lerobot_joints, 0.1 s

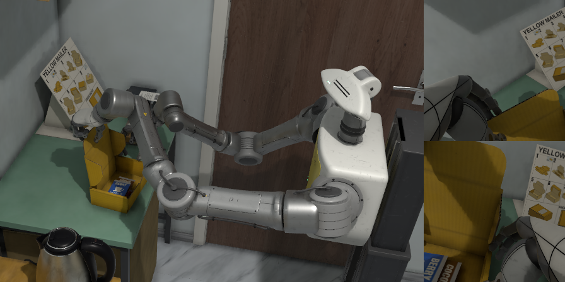R joints 35 24 -14 102 23 -90 54, 717 -231 80, 5 34 -94, 95 -31 -6, 45, tips 14 20 134, 27 85 135, 7 78 135, -11 45 63. L joints 79 12 -47 64 41 -74 55, 814 -101 225, 3 -21 -98, -99 12 -5, 28, tips 15 -28 134, 25 -73 136, 7 -73 136, -11 -43 72. Torso joints 616. Base. Camera 273 1370 1347, 9 -81 -58, -98 -16 8
{"right_j1.pos": 34.8, "right_j2.pos": 24.3, "right_j3.pos": -13.8, "right_j4.pos": 102.0, "right_j5.pos": 23.5, "right_j6.pos": -90.3, "right_j7.pos": 53.7, "right_grip.pos": 43, "right_thumb_x.pos": 13.6, "right_thumb_y.pos": 20.0, "right_thumb_z.pos": 133.8, "right_index_x.pos": 26.7, "right_index_y.pos": 84.8, "right_index_z.pos": 134.8, "right_middle_x.pos": 7.1, "right_middle_y.pos": 77.7, "right_middle_z.pos": 134.6, "right_ring_x.pos": -10.6, "right_ring_y.pos": 45.1, "right_ring_z.pos": 62.6, "left_j1.pos": 78.8, "left_j2.pos": 11.8, "left_j3.pos": -46.9, "left_j4.pos": 63.8, "left_j5.pos": 41.4, "left_j6.pos": -73.7, "left_j7.pos": 55.5, "left_grip.pos": 27, "left_thumb_x.pos": 14.9, "left_thumb_y.pos": -28.4, "left_thumb_z.pos": 134.1, "left_index_x.pos": 25.5, "left_index_y.pos": -72.9, "left_index_z.pos": 135.7, "left_middle_x.pos": 7.1, "left_middle_y.pos": -72.6, "left_middle_z.pos": 135.6, "left_ring_x.pos": -10.6, "left_ring_y.pos": -43.4, "left_ring_z.pos": 71.7, "t1.pos": 616.2, "forward.pos": 0.0, "left.pos": 0.0, "turn_left.pos": 0.0}

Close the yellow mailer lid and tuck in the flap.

{"right_j1.pos": 34.0, "right_j2.pos": 24.0, "right_j3.pos": -14.5, "right_j4.pos": 100.9, "right_j5.pos": 23.2, "right_j6.pos": -89.0, "right_j7.pos": 53.2, "right_grip.pos": 29, "right_thumb_x.pos": 14.5, "right_thumb_y.pos": 29.6, "right_thumb_z.pos": 132.5, "right_index_x.pos": 25.7, "right_index_y.pos": 78.6, "right_index_z.pos": 134.8, "right_middle_x.pos": 7.0, "right_middle_y.pos": 77.5, "right_middle_z.pos": 134.6, "right_ring_x.pos": -10.6, "right_ring_y.pos": 45.8, "right_ring_z.pos": 60.8, "left_j1.pos": 79.0, "left_j2.pos": 11.6, "left_j3.pos": -46.9, "left_j4.pos": 63.0, "left_j5.pos": 41.6, "left_j6.pos": -73.4, "left_j7.pos": 55.2, "left_grip.pos": 18, "left_thumb_x.pos": 15.8, "left_thumb_y.pos": -31.8, "left_thumb_z.pos": 134.1, "left_index_x.pos": 25.5, "left_index_y.pos": -67.8, "left_index_z.pos": 135.7, "left_middle_x.pos": 7.1, "left_middle_y.pos": -67.5, "left_middle_z.pos": 135.6, "left_ring_x.pos": -10.6, "left_ring_y.pos": -43.4, "left_ring_z.pos": 71.8, "t1.pos": 615.1, "forward.pos": 0.0, "left.pos": 0.0, "turn_left.pos": 0.0}
